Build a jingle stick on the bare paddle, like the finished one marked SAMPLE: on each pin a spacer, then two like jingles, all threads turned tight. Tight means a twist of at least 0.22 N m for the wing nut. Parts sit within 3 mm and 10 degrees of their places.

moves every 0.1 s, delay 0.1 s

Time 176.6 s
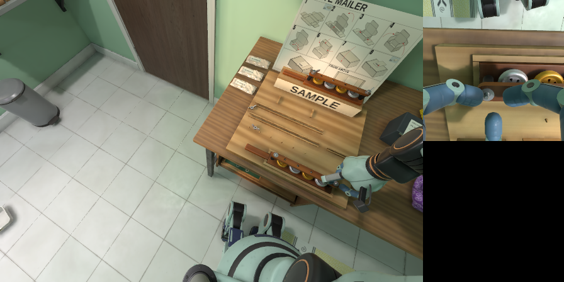C566 R596631281500600500445500583025t500479633i518510633m482510633e558502240

R464505537500484500500
R463505538500484501500
R462506538501484501500
R463506538501484501500
R462506538501484501500
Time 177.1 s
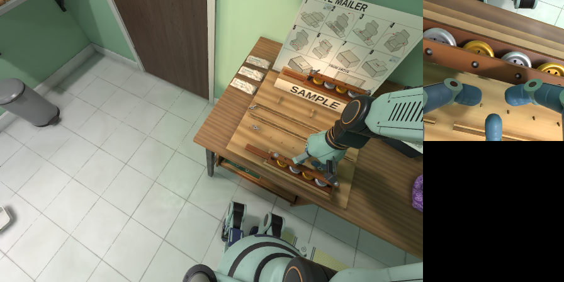C566 R577633300501600499424501565027t500478633i519510633m481511633e559504247

R462506539501484501500
R463506538500484501500
R462506538500484501500
R463505537501484501500
R465506535501485501500
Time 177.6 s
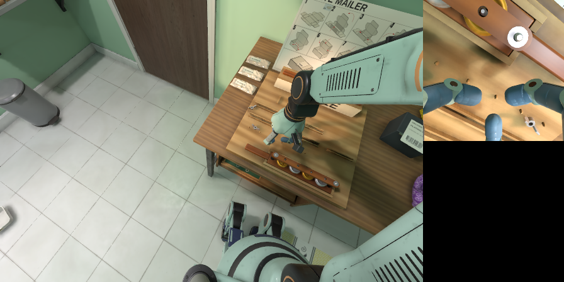C566 R554636323501600499407501536027t500478633i519510633m481511633e555511265

R474508527501489501500
R483510518501493501500
R492506509501496501500
hold
R500500500500500500500
